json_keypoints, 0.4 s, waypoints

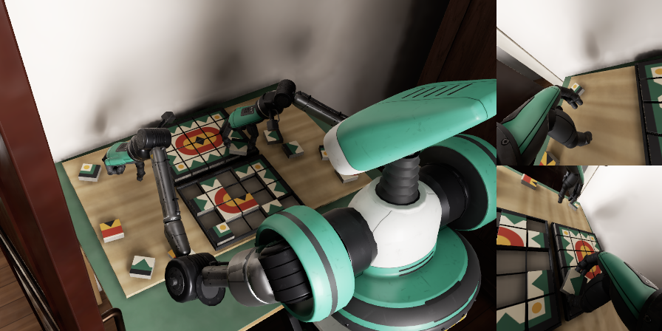R 601 -5 69, 2 1 -100, 63 78 2, 45, tips 15 16 124, 24 76 125, 6 76 125, -10 42 56, -22 41 51. L 646 315 68, 5 -2 -100, -81 -58 -3, 57, tips 15 -10 125, 24 -82 125, 6 -82 126, -10 -40 66, -21 -40 60. Base. Camera -258 570 1070, 56 -40 -72, -52 -85 7
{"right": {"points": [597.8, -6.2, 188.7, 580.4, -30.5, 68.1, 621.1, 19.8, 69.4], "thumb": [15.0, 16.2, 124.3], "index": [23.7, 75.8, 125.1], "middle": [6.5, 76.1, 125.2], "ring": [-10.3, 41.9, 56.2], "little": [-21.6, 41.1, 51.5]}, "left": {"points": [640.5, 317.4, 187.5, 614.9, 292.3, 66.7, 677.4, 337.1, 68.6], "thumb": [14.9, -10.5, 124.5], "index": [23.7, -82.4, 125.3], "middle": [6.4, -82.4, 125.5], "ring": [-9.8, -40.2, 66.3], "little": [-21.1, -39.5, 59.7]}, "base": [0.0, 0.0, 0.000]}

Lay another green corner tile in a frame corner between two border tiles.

{"right": {"points": [553.7, 46.7, 187.4, 550.4, 24.3, 66.9, 560.4, 73.5, 67.9], "thumb": [16.0, 37.3, 120.2], "index": [22.5, 64.4, 123.3], "middle": [6.1, 65.6, 122.2], "ring": [-10.5, 42.1, 55.7], "little": [-21.1, 41.1, 51.6]}, "left": {"points": [704.4, 370.2, 184.3, 688.4, 340.1, 62.9, 738.1, 399.0, 66.3], "thumb": [14.8, -9.8, 124.5], "index": [23.7, -82.3, 125.3], "middle": [6.4, -82.5, 125.6], "little": [-20.9, -39.5, 59.8]}, "base": [0.2, 0.0, 0.000]}
